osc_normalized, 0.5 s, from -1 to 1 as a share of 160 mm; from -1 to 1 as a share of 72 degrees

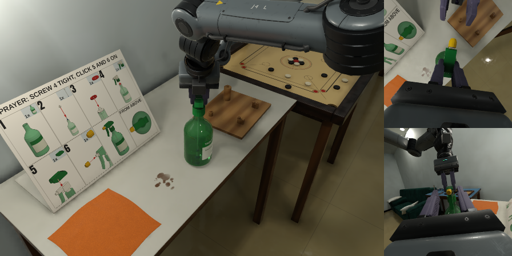R 453 -60 234, 22 93 29, 97 -22 0, 45. L 479 49 231, -9 -37 -93, -97 23 0, 23. Base. Camera 643 749 705, -16 -76 -63, -98 20 0

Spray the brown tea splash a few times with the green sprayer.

[0.000, 0.000, 0.000, 0.000, 0.000, 0.000, 0.05, 0.000, 0.000, 0.000, 0.000, 0.000, 0.000, 1.00, 0.000, 0.000, 0.000]
